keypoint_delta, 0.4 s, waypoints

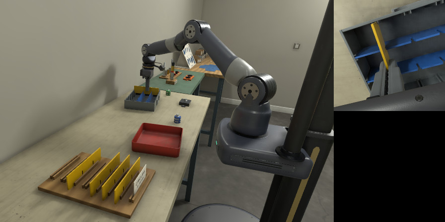R -88 357 1242, 0 100 0, -10 0 -100, 2. Base. Camera 421, 3 37 93, 100 -8 0

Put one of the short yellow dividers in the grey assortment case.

R500511500499500495500500504 B500500500
